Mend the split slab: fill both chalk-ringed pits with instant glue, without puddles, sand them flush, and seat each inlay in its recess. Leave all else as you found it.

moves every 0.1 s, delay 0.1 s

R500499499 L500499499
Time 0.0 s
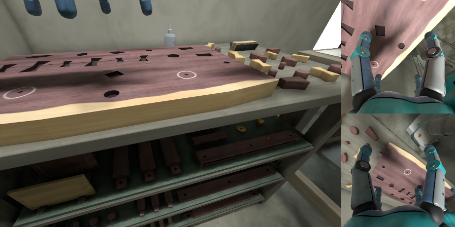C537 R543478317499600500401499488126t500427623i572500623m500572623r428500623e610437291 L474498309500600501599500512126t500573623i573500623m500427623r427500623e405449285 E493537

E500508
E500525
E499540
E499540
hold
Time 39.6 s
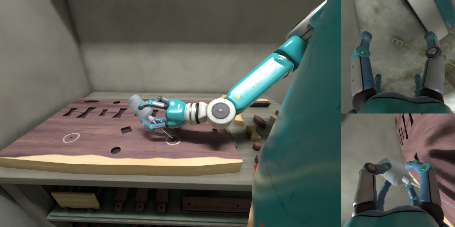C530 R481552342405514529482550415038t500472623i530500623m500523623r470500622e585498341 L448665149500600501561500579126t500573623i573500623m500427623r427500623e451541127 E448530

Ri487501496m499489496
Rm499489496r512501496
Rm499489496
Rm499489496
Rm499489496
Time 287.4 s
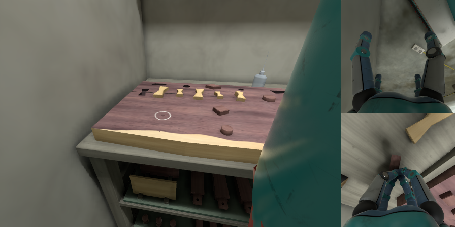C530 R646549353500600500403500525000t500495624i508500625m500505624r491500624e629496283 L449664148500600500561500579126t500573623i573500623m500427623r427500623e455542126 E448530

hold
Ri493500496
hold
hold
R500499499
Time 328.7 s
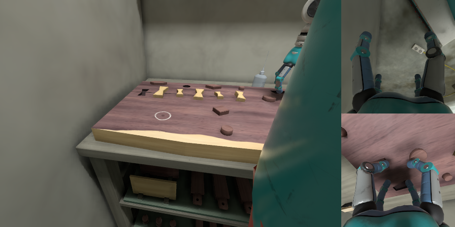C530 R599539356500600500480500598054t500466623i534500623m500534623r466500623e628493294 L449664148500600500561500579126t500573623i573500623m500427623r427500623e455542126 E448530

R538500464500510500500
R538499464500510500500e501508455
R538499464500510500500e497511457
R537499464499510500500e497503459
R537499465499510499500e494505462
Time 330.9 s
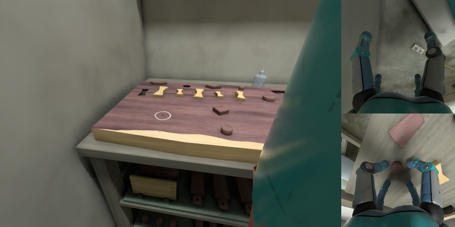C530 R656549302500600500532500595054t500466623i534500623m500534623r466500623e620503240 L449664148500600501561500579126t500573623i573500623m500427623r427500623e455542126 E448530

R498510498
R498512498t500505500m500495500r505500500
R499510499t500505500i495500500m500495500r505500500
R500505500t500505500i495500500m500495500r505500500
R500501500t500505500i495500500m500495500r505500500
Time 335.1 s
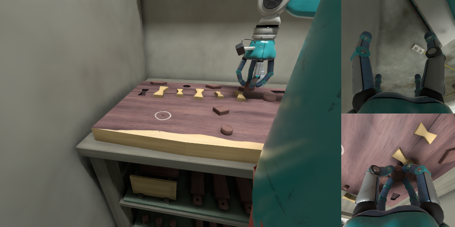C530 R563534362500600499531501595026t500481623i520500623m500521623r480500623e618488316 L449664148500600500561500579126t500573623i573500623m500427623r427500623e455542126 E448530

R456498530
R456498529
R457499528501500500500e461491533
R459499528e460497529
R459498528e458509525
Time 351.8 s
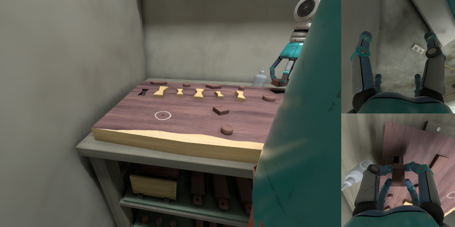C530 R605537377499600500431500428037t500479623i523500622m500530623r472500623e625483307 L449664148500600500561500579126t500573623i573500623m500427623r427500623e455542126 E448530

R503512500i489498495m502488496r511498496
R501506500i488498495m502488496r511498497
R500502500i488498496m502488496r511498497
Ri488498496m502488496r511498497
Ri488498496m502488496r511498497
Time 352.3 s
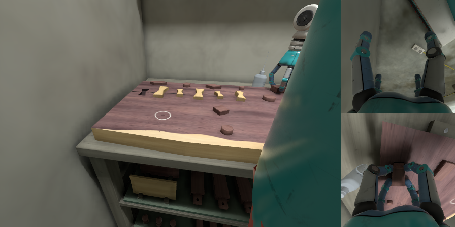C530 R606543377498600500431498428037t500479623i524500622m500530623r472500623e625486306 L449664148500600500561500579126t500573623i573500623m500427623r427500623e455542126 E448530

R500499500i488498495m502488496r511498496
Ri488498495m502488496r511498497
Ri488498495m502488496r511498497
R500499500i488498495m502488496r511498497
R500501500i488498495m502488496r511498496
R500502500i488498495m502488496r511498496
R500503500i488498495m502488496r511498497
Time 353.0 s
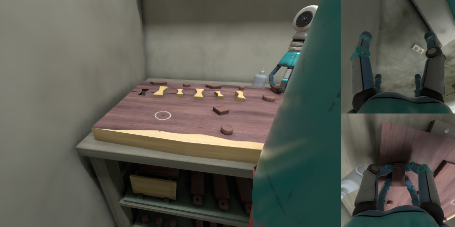C530 R607544377498600500431499428037t500479623i524500622m500530623r472500623e624486307 L449664148500600500561500579126t500573623i573500623m500427623r427500623e455542126 E448530

R500504500i488498495m502488496r510498497
R499505500i488498495m502488496r510498497
R499504500i488498495m502488496r511498497
Ri488498495m502488496r511498497
Ri488498495m502488496r510498497
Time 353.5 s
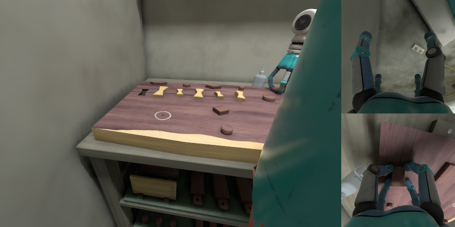C530 R607546377498600500431499428037t500479623i524500622m500530623r472500623e624487307 L449664149500600501561500579126t500573623i573500623m500427623r427500623e455542126 E448530

Ri488498495m502488496r510498497
Ri488498495m503488496r510498497
Rt500504499i494499498m501494499r505499499
R500502500t500501500i499500500m500499500r501500500
Rt500498500i501500500m500501500r498500500
Rt500497500i503500500m500503500r497500500
Rt500496500i504500500m500504500r496500500
Rt500488500i509500500m500509500r491500500
R499502500t500481500i516500500m500515500r485500500
Rt500479500i517500500m500516500r484500500
Rt500483500i516500500m500515500r485500500
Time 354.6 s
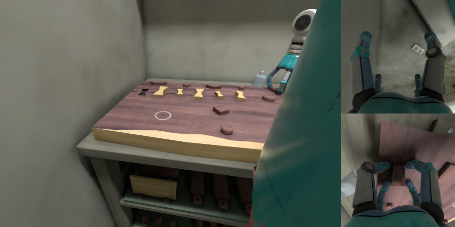C530 R606546377498600500431499428060t500465622i533500622m500539622r462500622e624487307 L449664149500600501561500579126t500573623i573500623m500427623r427500623e456542126 E448530

Rt500490500i512500501m500511500r489500500
Rt500499501i501500501m500499501r500500501
R501501499t500509500i491500500m500488500r511500500
R501501499t500514500i484500499m500481499r518500499
Rt500513499i483500498m500482498r519500498
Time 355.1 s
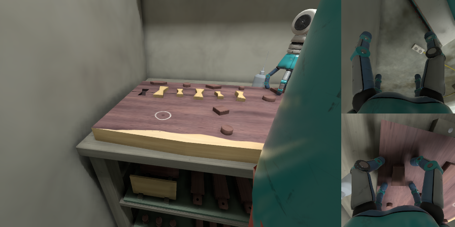C530 R606545377498600500431499428072t500458623i539500622m500544623r457500623e624487307 L449664149500600501561500579126t500573623i573500623m500427623r427500623e456542126 E448530

R502494497500501501500t500510499i488500498m500486498r515500498
R505483493t500498500i509500501m500505501r494500501
R508479490500505500500t500494501i512500502m500509502r490500502
R508487489500512499500
R509495490500516500500m500504501r496500501e504504489
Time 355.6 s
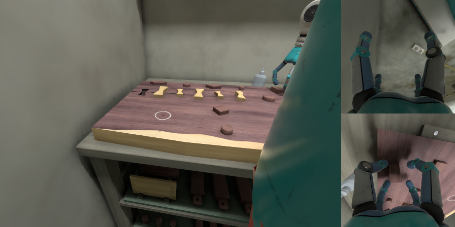C530 R609540374497600501427499432061t500462623i535500622m500537623r463500623e626485304 L449664149500600501561500579126t500573623i573500623m500427623r427500623e455542126 E448530

R510497489500518500500m500501500r499500500e502514488
R511497487500518500500e502515486
R512498485500518500500
R513499484500518499500
R513499484500518499500
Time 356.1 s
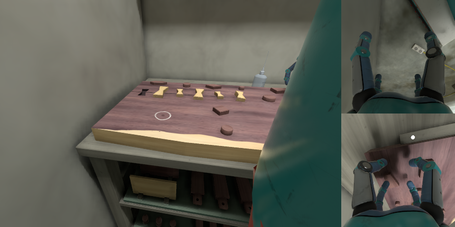C530 R615539367498600501408498461065t500461623i538500623m500539623r461500623e628490296 L449664148500600500561500579126t500573623i573500623m500427623r427500623e455542126 E448530

R513499484499518500500
R513499484499518500500
R513500484500518500500
R513499484500518500500
R513499484500518499500
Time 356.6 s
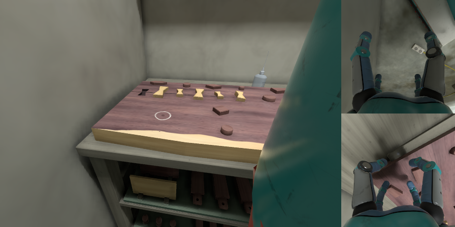C530 R622539358498600501400499495065t500461623i538500623m500539623r461500623e630491286 L449664148500600500561500579126t500573623i573500623m500427623r427500623e455542126 E448530

R513499485500518499500
R513499484500518500500
R513499484500518500500
R513499484500518500500
R513499484500518500500
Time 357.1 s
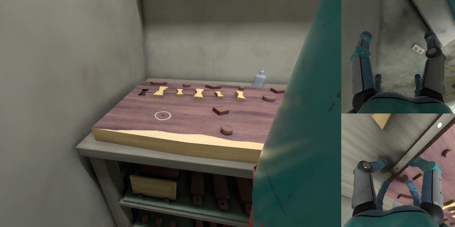C530 R630539349499600501404499529065t500461623i538500623m500539623r461500623e631493277 L449664148500600501561500579126t500573623i573500623m500427623r427500623e455542126 E448530

R513499484500518500500
R513499484499518500500
R513499485499518500500
R513499485500517500500
R513499484500518500500
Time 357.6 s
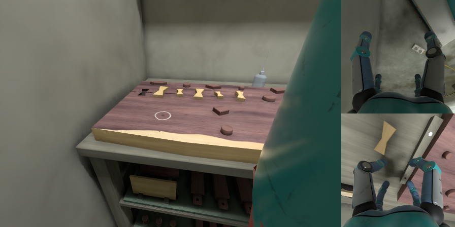C530 R637539340499600501420499560065t500461623i538500623m500539623r461500623e631493269 L449664148500600500561500579126t500573623i573500623m500427623r427500623e455542126 E448530

R513499484500518500500
R512500485500518499500
R511502486499518499500
R510504488499517500500
R509508489500515500500
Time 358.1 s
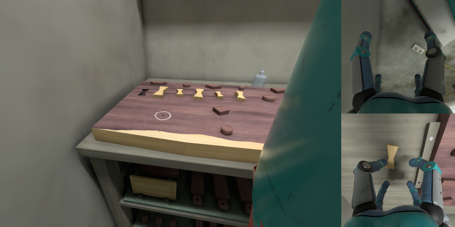C530 R644540332500600500445500584065t500461623i538500623m500539623r461500623e630495262 L449664148500600501561500579126t500573623i573500623m500427623r427500623e455542126 E448530

R508513491500510500500
R506519493500504500500
R503518496500501500500
hold
hold
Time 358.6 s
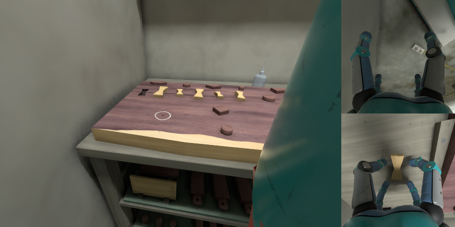C530 R647548328500600500456500590065t500461623i538500623m500539623r461500623e628499259 L448664148500600500561500579126t500573623i573500623m500427623r427500623e455542126 E448530

hold
R500499500
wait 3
R500505500500502500500t500504500i496500500m500495500r504500500
R500511499501503500500t500505500i495500500r505500500
R500512499t500505500m500494500r505500500e495512499
R500510499t500505500i496500500m500494500r506500500e494514501
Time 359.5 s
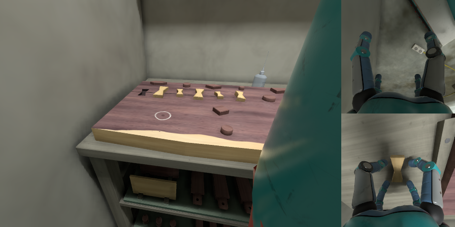C530 R647551328500600500458500591059t500464623i536500623m500537624r463500623e628500258 L449664148500600500561500579126t500573623i573500623m500427623r427500623e455542126 E448530

R500506500t500505500i495500500m500494500r506500500
Rt500505500m500494500r506500500
Rt500505500i496500500m500494500r506500500
Rt500505500i496500500m500494500r506500500
Rt500505500i496500501m500494500r506500500
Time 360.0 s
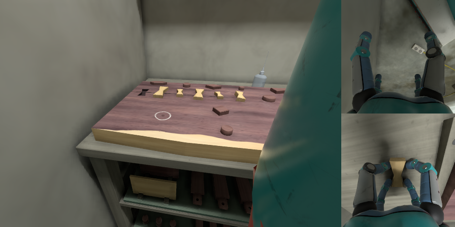C530 R647554327500600500459499591044t500471623i530500623m500529624r471500623e626504258 L449664148500600501561500579126t500573623i573500623m500427623r427500623e455542126 E448530

Rt500505500i496500501m500494500r506500500
Rt500505500i495500500m500494500r506500500
Rt500505500i494500500m500499500r501500500
Rt500501500i496500499
Rt500503498i494500498m500492497r507500497
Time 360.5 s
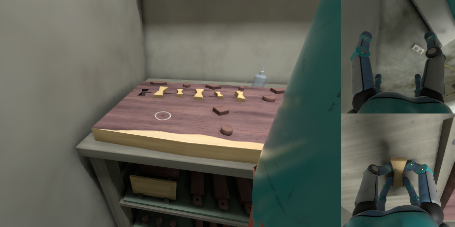C530 R647554327500600501459499591032t500478624i525500624m500524624r476500624e626504258 L449664148500600501561500579126t500573623i573500623m500427623r427500623e455542126 E448530

Rt500506497i490500496m500486495r513500495
Rt500508496i489500495m500485494r515500494
Rr513500495
Ri492500497
R500496500
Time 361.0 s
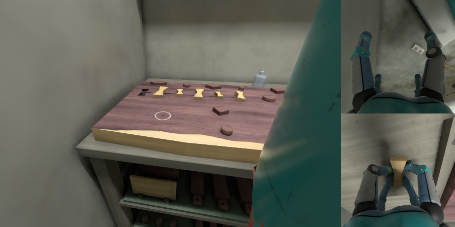C530 R647554327500600500459499591028t500480622i521500622m500521623r478500623e626504258 L449664148500600501561500579126t500573623i573500623m500427623r427500623e455542126 E448530

R500483500t500506498m499487494r513500495
R498468501i492500497m499487494
R489459503m499486494
R478458506t500507497m499486494r514500494
R464472510500498500500m499486494
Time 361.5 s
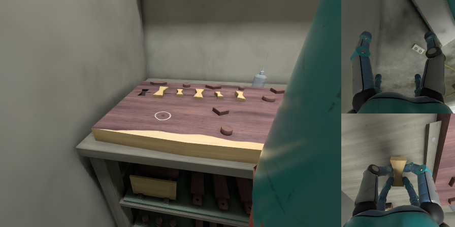C530 R644540328500600501458499591028t500480622i521500622m500521623r478500623e628499258 L448664148500600501561500579126t500573623i573500623m500427623r427500623e455542126 E448530

R453488513m498486494
R448496514500498500500m498486494
R447499515500497500500m498486494
R447499514500497501500m498486494e497512525
R448499515500498501500m498486494e499505528
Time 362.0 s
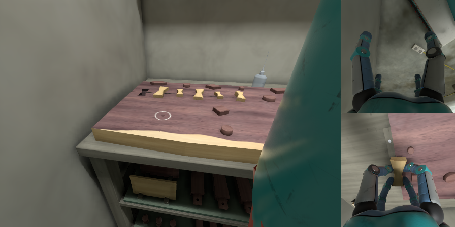C530 R617535336501600501454500589028t500480622i521500622m500521623r478500623e629499265 L449664149500600501561500579126t500573623i573500623m500427623r427500623e455542126 E448530

R448499515500498500500m498486494e502495530
R448499514500497500500m498486494e500495534
R447499514500497501500m498486494e500490538
R447500515500498501500m497486493e497491542
R448499514500498500500m497486493e493488546
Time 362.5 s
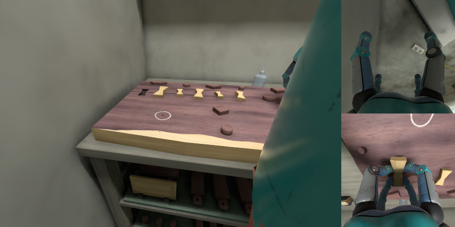C530 R588534343501600500450500587028t500480622i521500622m500521623r478500623e629498283 L449664149500600501561500579126t500573623i573500623m500427623r427500623e455542126 E448530

R448499514500497501500i492501497m497486493e490485547
R448499514500497501500i492501497m497486494r514501494e484488549
R448499515500498501500i492501497m497486494r514501494e481483550
R448499515500498501500i492501497m497486494r514501494e477476550
R448499514500498500500i492501497m497486494r514501494e472481548
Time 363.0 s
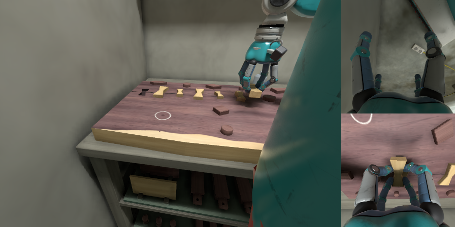C530 R559535351500600500446500584028t500480622i521500622m500521623r478500623e621490311 L449664148500600500561500579126t500573623i573500623m500427623r427500623e455542126 E448530

R448499515501498500500i492501497m497486494r514501494e466490545
R449499515500497501500i493501497m497486494r514501494e463490541
R452498513500497501500m497486494r514501494e462490536
R456498512i493501498m497486494r514501494e463497530
R455499513500498501500i493501498m497486494r514501494e461510526
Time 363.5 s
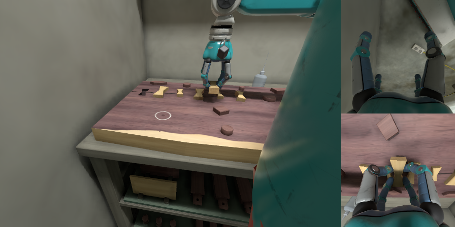C530 R531535359501600500443500582028t500480622i521500622m500521623r478500623e602482335 L449664148500600500561500579126t500573623i573500623m500427623r427500623e456542126 E448530

R452499514500497501500i493501498m497486494r514501494e457517524
R450499514i493501497m496486493e451519522
R448498514501498501500i493501497m496486493
R447498514501497501500i493501497m496486493
R447498514501497500500i493501498m496486494r514501494
